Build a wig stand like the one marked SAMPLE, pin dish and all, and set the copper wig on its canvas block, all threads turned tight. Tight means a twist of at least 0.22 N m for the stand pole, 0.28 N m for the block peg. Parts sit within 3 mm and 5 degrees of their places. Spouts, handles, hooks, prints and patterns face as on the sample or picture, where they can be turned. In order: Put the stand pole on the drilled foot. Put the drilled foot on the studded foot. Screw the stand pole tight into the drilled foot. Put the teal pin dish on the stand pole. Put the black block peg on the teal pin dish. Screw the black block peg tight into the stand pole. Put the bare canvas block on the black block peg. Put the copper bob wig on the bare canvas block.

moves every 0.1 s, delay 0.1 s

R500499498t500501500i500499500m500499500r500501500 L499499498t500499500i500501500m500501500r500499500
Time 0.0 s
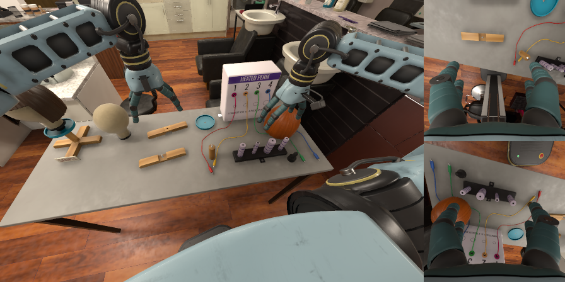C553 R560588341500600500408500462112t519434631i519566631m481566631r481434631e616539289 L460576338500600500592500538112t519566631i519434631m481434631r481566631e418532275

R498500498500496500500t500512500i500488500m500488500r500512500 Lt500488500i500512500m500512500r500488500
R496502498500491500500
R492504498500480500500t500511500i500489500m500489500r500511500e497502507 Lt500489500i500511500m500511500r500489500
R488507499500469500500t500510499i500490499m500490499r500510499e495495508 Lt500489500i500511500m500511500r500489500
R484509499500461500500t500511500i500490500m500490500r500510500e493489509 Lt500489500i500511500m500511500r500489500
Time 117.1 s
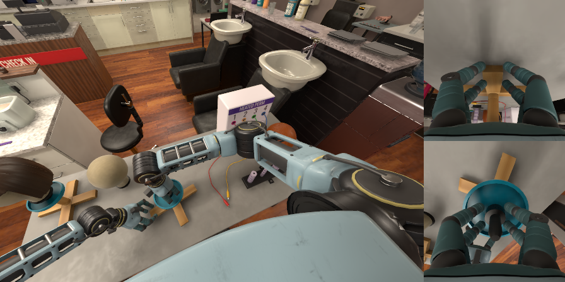C553 R459646297500600500591500459032t518476631i519524631m481524631r481475631e531584319 L435674282537590523446501584028t518522631i519478631m481478631r481523631e383580216

R501499500500437500500 Lm500485503
R501499500499460500500
hold
hold
Lm500484503
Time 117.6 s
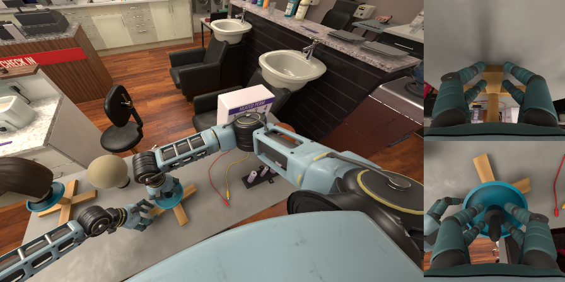C553 R458646297501600500597500525032t518476631i519524631m481524631r481475631e530581320 L435674282537590523446501584028t518522631i519478631m481478631r481523631e383580216

hold
Rt500505500i500494500m500494500r500505500
hold
Rt500505500r500505500
R501500499t500505500i500494500m500494500r500505500
Rt500505500i500494500m500499500r500505500 Lm500484503
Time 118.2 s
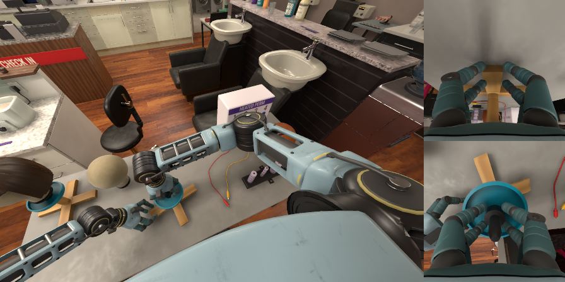C553 R458646297500600500597500525021t518481631i519519631m481520631r481480631e530581320 L435674282537590523446501584028t518522631i519478631m481478631r481523631e383580216

Rt500505500i500494500r500505500
Rt500501500i500498499m500497499r500501500
R501500500t500506497i500488495m500485495r500511496
Rt500512495i500480491m500478491r500519492
Rt500512494i500479490m500477490r500521490
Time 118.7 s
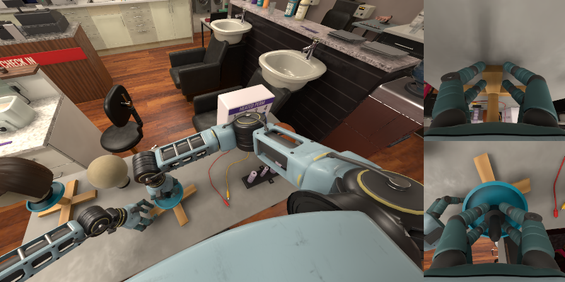C553 R459646297501600500597500525011t518486630i519513631m481516631r481484631e530581320 L435674282537590523446501584028t518522631i519478631m481478631r481523631e383580216

Rr500520491
Rt500510496m500480491
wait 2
R501499500501502500500t499510496i500481491m500479491r500520491
R501499500501514500500t499509496i500482491m500480491r500519492
R501499500501528500500t499511495i500479489m500477489r500521490
R500499500500539501500t500510496i500481491m500479490r500520491
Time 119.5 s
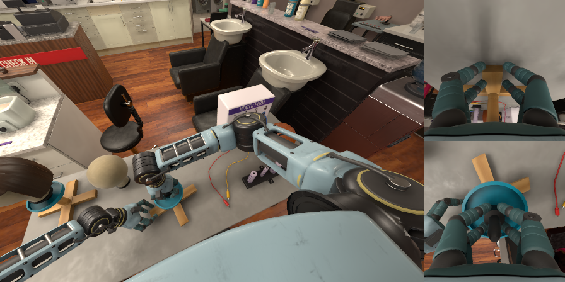C553 R459646297501600500599499512007t519488629i519511630m481515631r481485630e530582320 L435674282537590523446501584028t518522631i519478631m481478631r481523631e383580216

R500499500500541501500t500512495i500479489m500476488r500522489 Lm500483503
R500499500500530500500t500513494i500479488m500472486r500525487
R500499500500517500500i500479487m500471485r500526486e499507496
R499499500
Lm500498500
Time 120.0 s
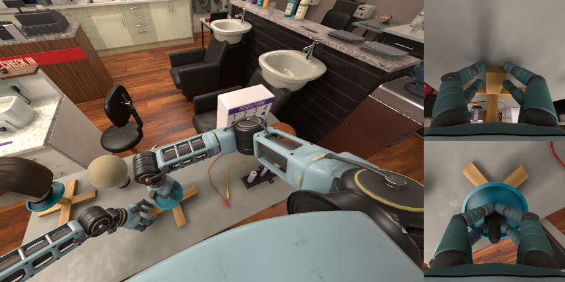C553 R459646297501600499597499476000t519493627i519508629m481516631r481485630e531585319 L435675282537590524446500584028t518522631i519478631m481465634r481524631e383580216

Lm500511498
Ri500480488 Lm500514498r500498501
Lm500511498
R500499501501498500500t499506497i500483490m500474487r500523488
R500499501501493500500t499498501i500495497m500486494r500512495 Lr500497501
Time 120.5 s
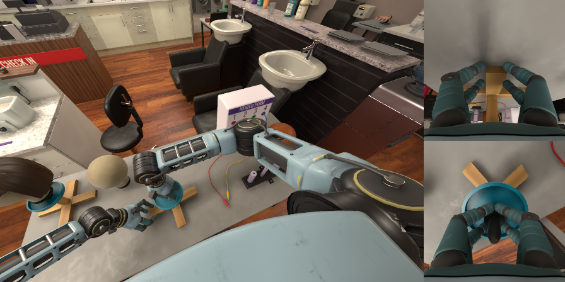C553 R459646297501600500597499476000t519493627i519508629m481516631r481485630e531585319 L435675282536590524445499584029t518522631i519478631m481476632r481523631e383581216

R500499501500491500500t499487503i500510501m500501499r500498499
R500499501500493500500t499484504i500515502m500507500r500493501
Rt499483503i500516502m500507500r500492500 Lm500501499
R501499500t500491502i500515502m500505500r500492501
Rt500498500i500508501m500503500r500496500 Lm500502499
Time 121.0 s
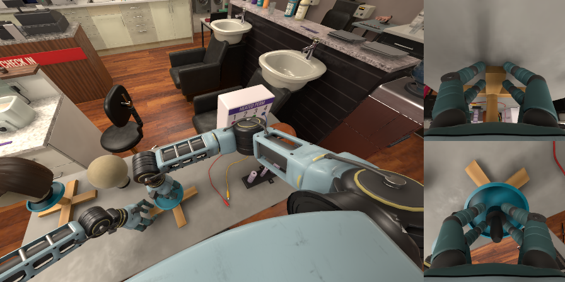C553 R458646297501600500599499485031t518476631i519523631m481523631r481477631e531584319 L435675282536590524446499584029t518522631i519478631m481477631r481523631e383580216

Ri500501500m500502500r500499500 Lr500497501
Ri500498500m500499500r500501500
Ri500497500
R502500499 Lr500497500
hold
Lm500502500
R501500499
